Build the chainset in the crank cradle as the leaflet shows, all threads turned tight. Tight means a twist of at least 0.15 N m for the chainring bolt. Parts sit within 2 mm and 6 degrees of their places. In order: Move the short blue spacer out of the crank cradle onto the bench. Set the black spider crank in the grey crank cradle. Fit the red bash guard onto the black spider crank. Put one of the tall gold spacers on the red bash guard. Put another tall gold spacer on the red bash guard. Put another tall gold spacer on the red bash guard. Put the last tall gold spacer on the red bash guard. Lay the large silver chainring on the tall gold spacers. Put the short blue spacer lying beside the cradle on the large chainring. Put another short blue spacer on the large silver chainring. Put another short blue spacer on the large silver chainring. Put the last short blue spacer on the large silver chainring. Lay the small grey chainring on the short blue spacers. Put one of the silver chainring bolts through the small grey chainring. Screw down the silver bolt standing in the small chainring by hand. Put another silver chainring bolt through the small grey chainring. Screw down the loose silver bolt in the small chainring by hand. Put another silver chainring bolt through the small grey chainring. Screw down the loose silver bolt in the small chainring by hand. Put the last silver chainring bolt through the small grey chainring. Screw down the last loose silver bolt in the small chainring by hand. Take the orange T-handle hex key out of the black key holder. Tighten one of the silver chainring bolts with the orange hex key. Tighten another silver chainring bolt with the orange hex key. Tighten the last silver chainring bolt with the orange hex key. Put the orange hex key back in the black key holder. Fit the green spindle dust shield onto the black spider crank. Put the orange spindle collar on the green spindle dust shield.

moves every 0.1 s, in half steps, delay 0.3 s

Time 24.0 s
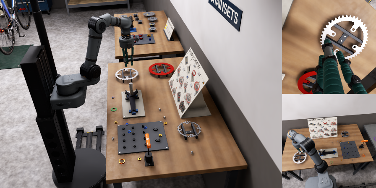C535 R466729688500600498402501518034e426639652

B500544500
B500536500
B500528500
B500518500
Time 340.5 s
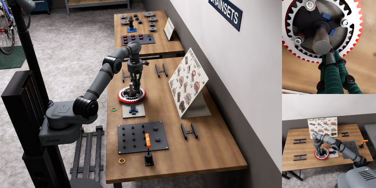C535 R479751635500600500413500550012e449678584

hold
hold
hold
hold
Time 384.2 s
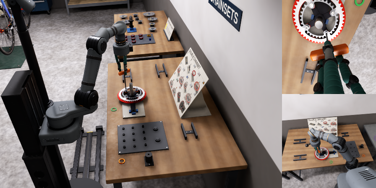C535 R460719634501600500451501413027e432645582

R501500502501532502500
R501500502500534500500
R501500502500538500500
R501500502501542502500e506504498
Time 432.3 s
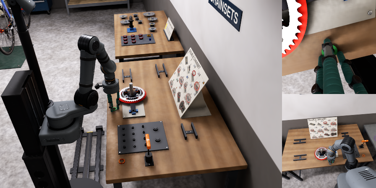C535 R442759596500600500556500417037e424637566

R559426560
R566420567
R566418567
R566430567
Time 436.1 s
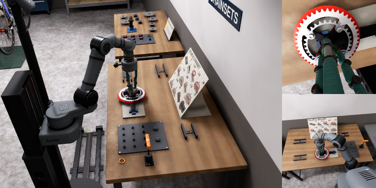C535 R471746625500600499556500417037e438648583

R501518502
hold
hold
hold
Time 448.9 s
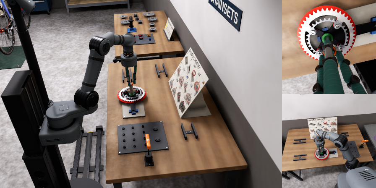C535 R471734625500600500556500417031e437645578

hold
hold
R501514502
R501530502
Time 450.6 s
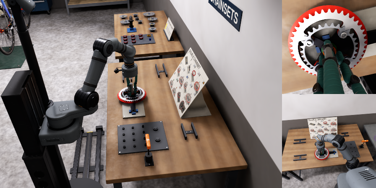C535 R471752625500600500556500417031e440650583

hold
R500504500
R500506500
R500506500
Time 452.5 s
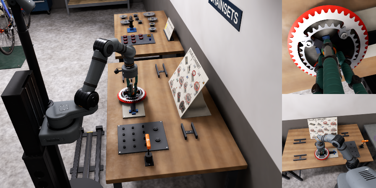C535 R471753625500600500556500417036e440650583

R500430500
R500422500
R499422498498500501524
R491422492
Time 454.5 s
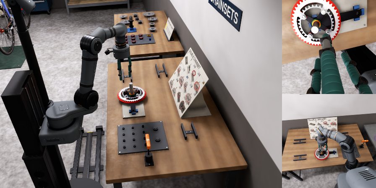C535 R461715617500600500556500417060e427639569

hold
hold
hold
hold
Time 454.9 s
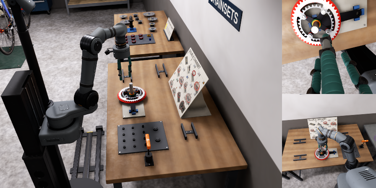C535 R461715617500600500556500417060e428639569

done
